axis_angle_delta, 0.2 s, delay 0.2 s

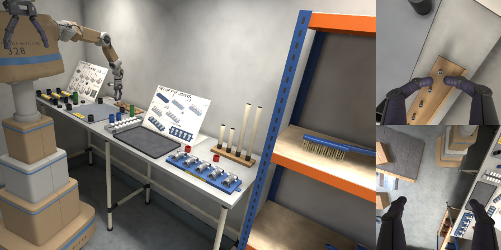R 364 -187 541, 0 0 -100, 0 100 0, 126, tips 0 -74 146, 0 74 147. L 69 701 42, 0 0 -100, -24 97 0, 17, tips 0 17 130, 0 -17 131. Base. Camera 1251 -810 670, -32 86 -39, 92 38 10

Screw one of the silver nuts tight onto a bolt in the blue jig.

right position: 0.0 0.0 0.0; rotation: 0.83 0.55 -0.03 0.1
left position: -0.4 0.5 -1.7; rotation: -0.14 0.13 -0.98 0.8; gripper: 1.8; thumb: 0.0 0.0 0.0; index: 0.0 0.0 0.0
base: 0.0 0.0 0.0
